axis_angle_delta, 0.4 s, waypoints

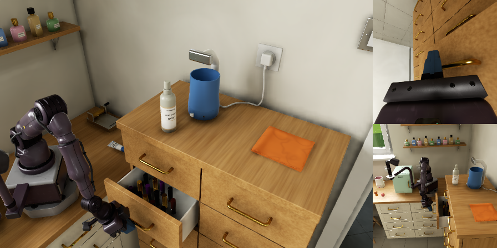R 323 -279 862, 51 4 -86, -8 100 0, 0. Camera 407 -891 1722, 15 80 -59, 98 -18 0

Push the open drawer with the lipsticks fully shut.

position: 5.0 5.2 0.0; rotation: 0.39 -0.35 0.85 0.4
